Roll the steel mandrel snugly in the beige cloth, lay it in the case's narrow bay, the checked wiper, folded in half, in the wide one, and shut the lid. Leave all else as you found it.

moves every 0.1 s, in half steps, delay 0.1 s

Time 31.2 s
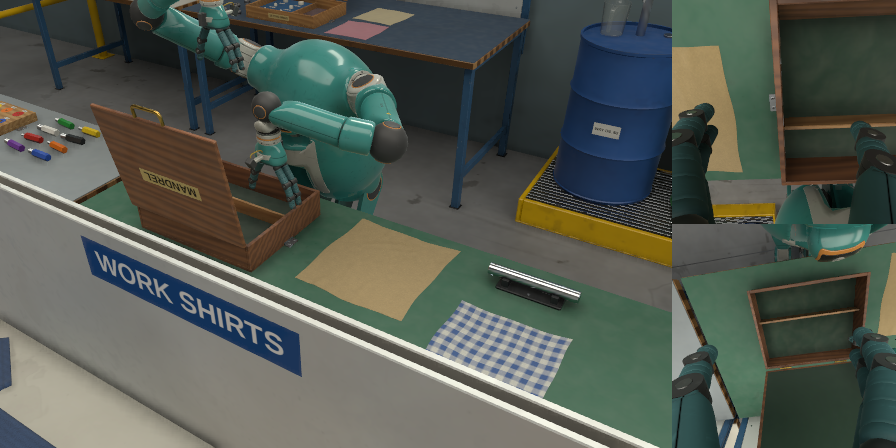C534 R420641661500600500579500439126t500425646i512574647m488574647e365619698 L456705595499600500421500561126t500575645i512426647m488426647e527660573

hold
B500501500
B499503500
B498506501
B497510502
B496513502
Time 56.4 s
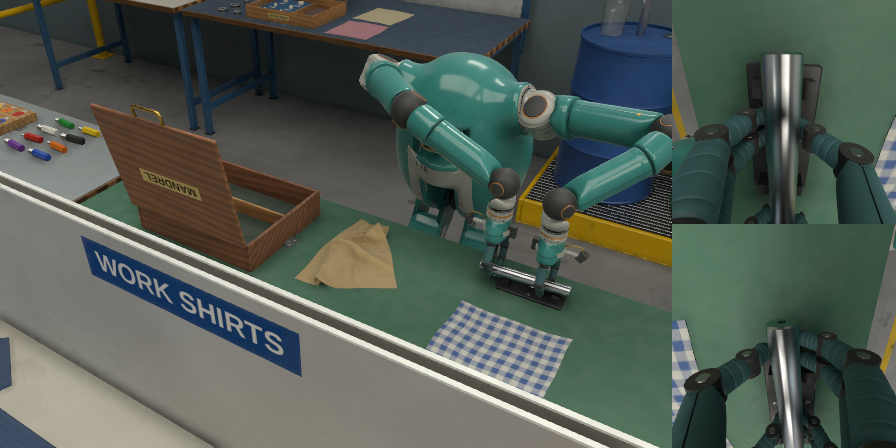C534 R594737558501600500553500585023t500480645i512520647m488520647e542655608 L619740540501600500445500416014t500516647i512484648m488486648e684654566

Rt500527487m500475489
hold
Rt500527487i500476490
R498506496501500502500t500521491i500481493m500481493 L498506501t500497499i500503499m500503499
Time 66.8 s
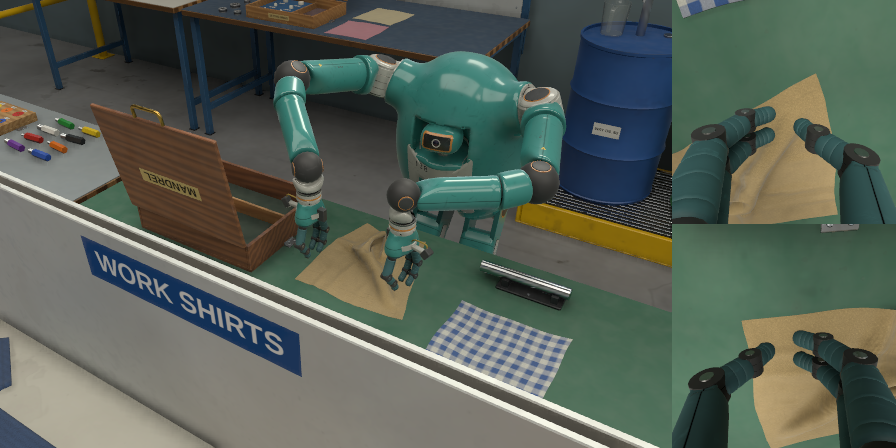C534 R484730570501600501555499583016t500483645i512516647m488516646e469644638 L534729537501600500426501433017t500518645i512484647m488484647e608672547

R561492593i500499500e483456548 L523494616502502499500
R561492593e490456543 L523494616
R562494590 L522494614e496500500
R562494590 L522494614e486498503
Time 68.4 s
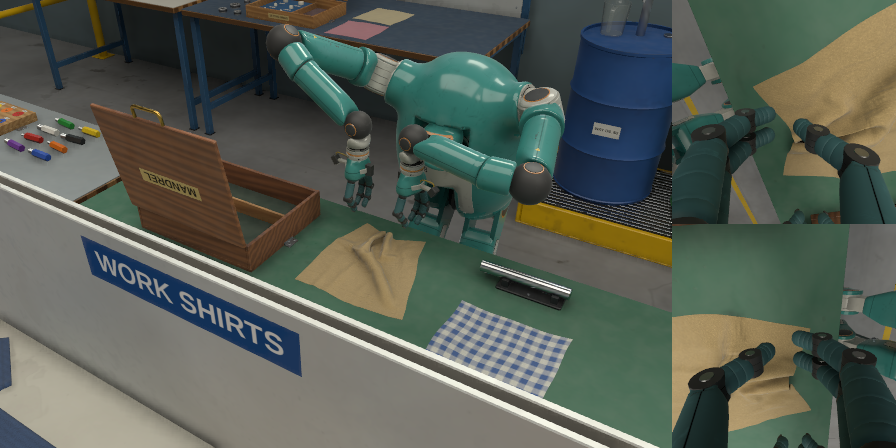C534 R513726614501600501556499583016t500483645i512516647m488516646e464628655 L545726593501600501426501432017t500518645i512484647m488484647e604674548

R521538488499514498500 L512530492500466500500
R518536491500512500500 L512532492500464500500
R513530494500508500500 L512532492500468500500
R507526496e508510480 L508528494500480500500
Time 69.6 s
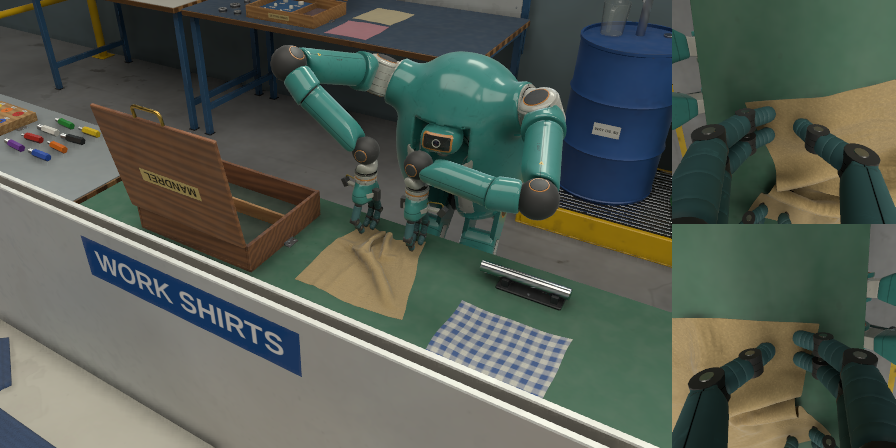C534 R518743612501600501565498576016t500483645i512517647m488516646e467638643 L548743591501600501452502412017t500518645i512484647m488484647e610684548

hold
hold
R499506503500496500500t500499501 L504506500500502500500t500500501
R499506507500492500500 L512506497500504500500
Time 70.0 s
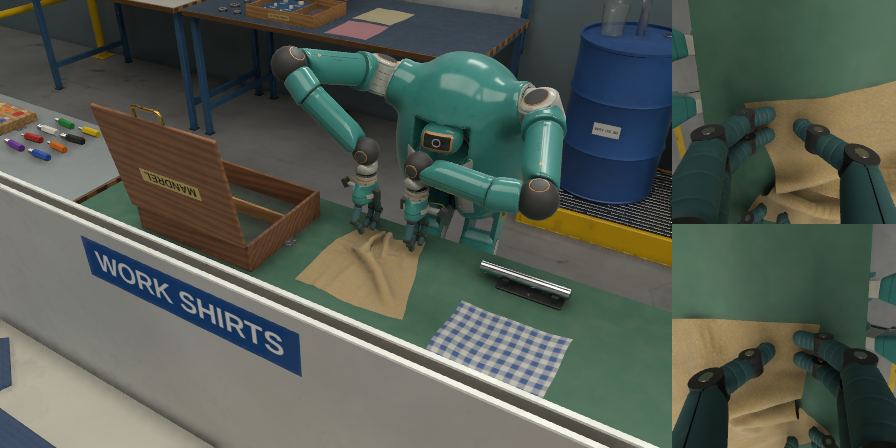C534 R518743612501600501565499576016t500483645i512517646m488516646e467638642 L548743591501600501453501412017t500517645i512484647m488484646e610684548

R500506509500492500500 L521506492502506499500i500499500
R499506512502492499500 L531506490502508499500t500501501
R499506512502492499500 L535506490501510497500
R499506512502492499500i500501501 L534506488499510498500
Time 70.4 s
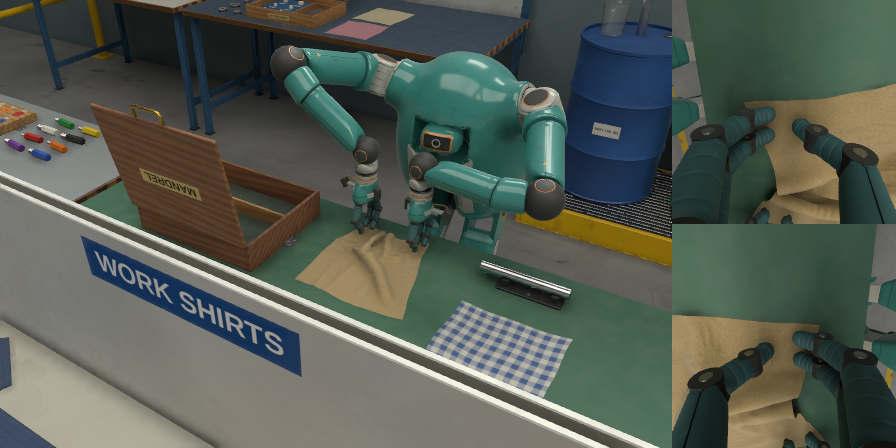C534 R518743612501600500561499579017t500482646i512516646m488516646e467638643 L551743590500600501449501414016t500516645i512484646m488484646e614684547

R498506514502492499500 L534506488499510498500t500502501
R498506514503492501500t500502500 L536506487501510497500
R499508512503492501500 L535506485501510497500
R499508512502492499500 L535506485501510497500t500502501
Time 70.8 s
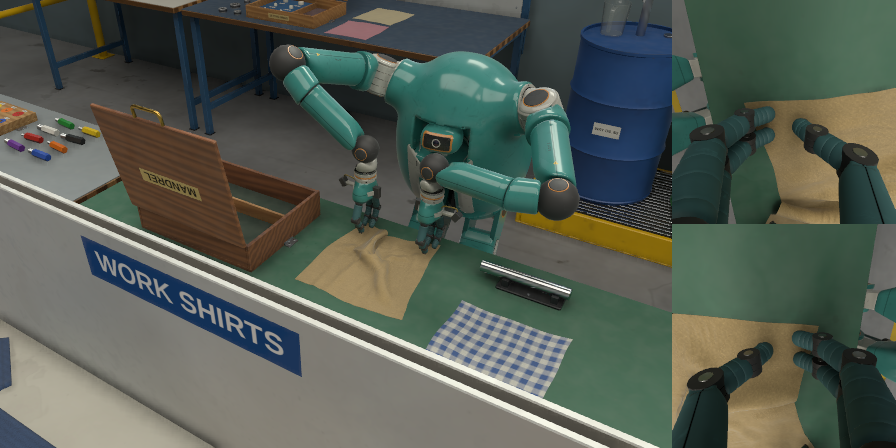C534 R517743614501600500556500583018t500481646i512516647m488516646e466638644 L558743587500600501443501418016t500517645i512483646m488484646e620682546

R498508514504492498500 L534506483501510497500t500503501
R498508514504492498500t500503500i500502501 L532506484501510497500
R498508514504492500500 L532506484501508497500
R500508513503492501500t500504499 L533506486501508497500
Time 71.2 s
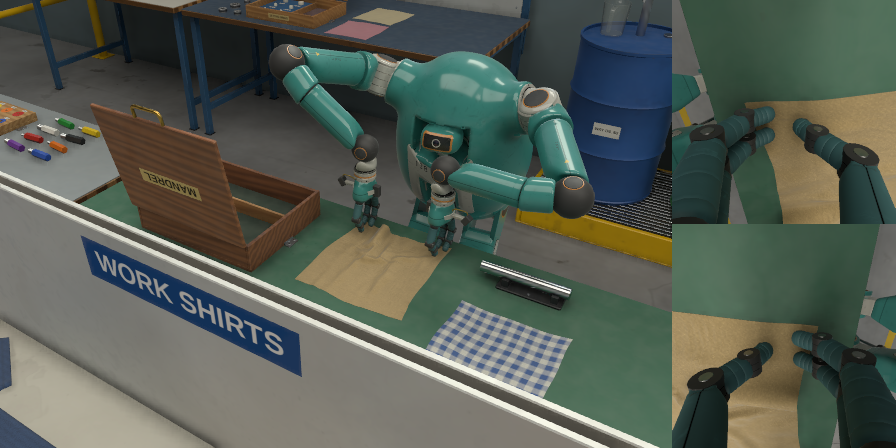C534 R517743616501600500551500586018t500481646i512516647m488516646e466637645 L564743584500600501437501423017t500517645i512483646m488484646e628681545

R500508513502492499500e502498499 L526506490501506497500
R500508513504492498500t500504499i500503501 L518506491501504497500
R499508512 L511506495
Ri500504501
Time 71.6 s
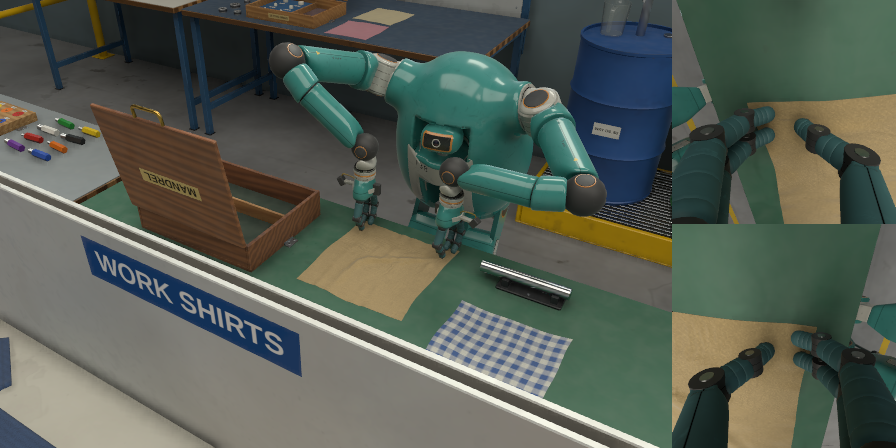C534 R517743617501600500545500589016t500482646i512515646m488516646e466637645 L569743582500600501433501426018t500519646i512483646m488484646e634679545

Lt500501500
Ri500505501
Lt500500501
Lt500500501
R498504505 L504502498t500498500i500502500m500502500
R498496505 L505498497t500494498i500505499m500505499
R500482504 L504490498t500499500i500500501m500499500
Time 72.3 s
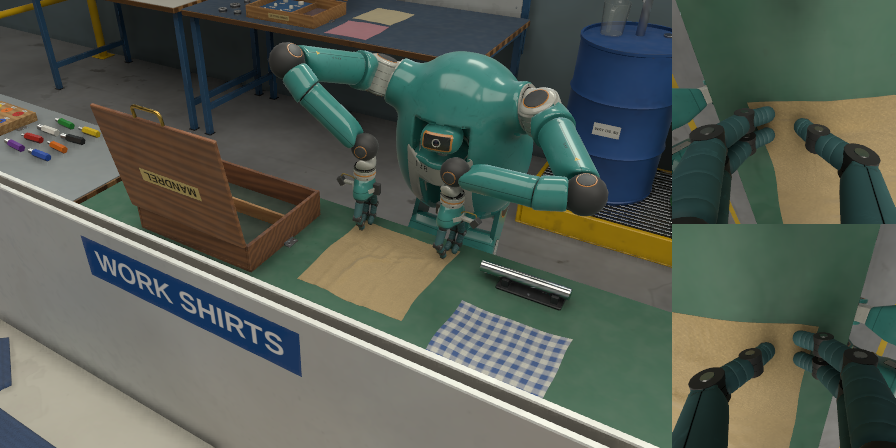C534 R517743618501600500545499589017t500483646i512517646m488516646e466636645 L569743582500600501433501426018t500518646i512483646m488484646e634679545

R501464502t500499500i500501500 L500476500500500500500i500499500m500498500
R504450498i500498499 L500466500e498472496
R510442493t500498500 L504462498
R527448478i500498500 L508460494
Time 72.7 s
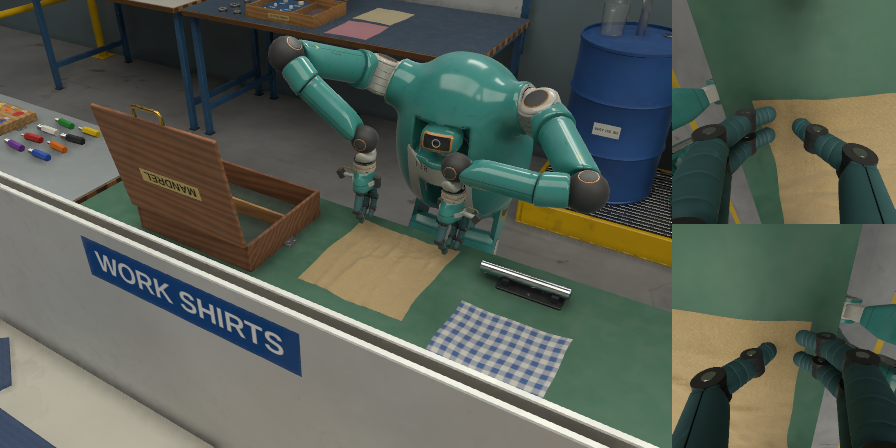C534 R517736618501600501545499589017t500484645i512519647m488516646e466632649 L569738582501600501433501426016t500517646i512484646m488484646e634676545

R555470453500502500500e544480449 L513456489500498500500
R579490435500504500500i500499500e566494417 L524462477500496500500
R591496427500504500500e572506411 L547480459500494500500
R591496427500504500500e574512419 L563492447500494500500
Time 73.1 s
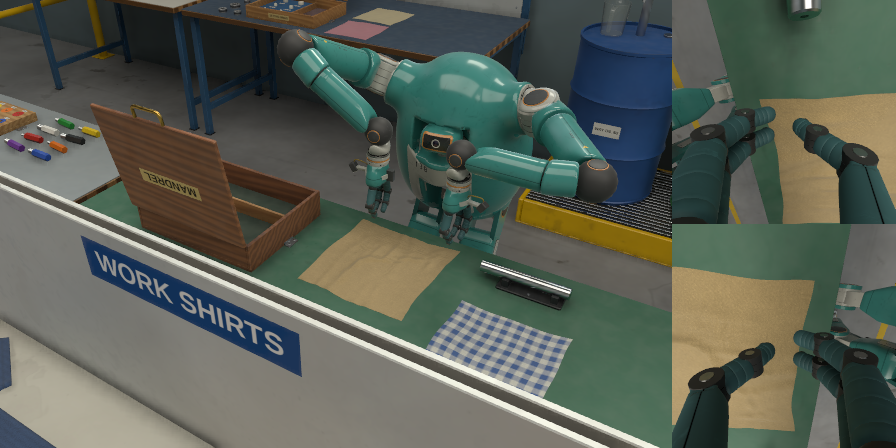C534 R528729610501600501546499589017t500483645i512517647m488516646e474628640 L572729579500600501434501425016t500517646i512484646m488483646e639670544

R591496427e579510428 L568496443500492500500
R589496428497504499500e578512437 L567496441500492500500
R589498428497504499500 L567498441500492500500
R589502428499504498500 L568502443500492500500
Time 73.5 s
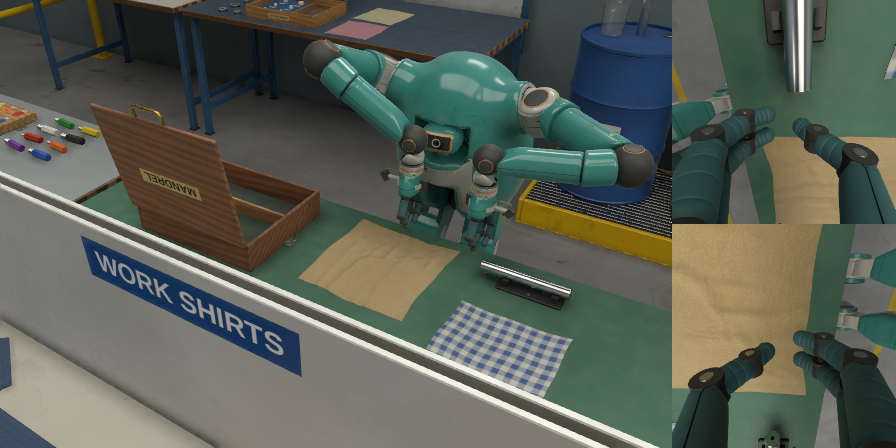C534 R547727594500600501548499588017t500483645i512517647m488516646e491629625 L586727567500600500438500422016t500517646i512484646m488483646e659663549

R588494426497504499500 L567496441500492500500
R588496428500504500500 L569498442500492500500
R589498428500504500500 L568496443500492500500
R589498428 L563498447500492500500
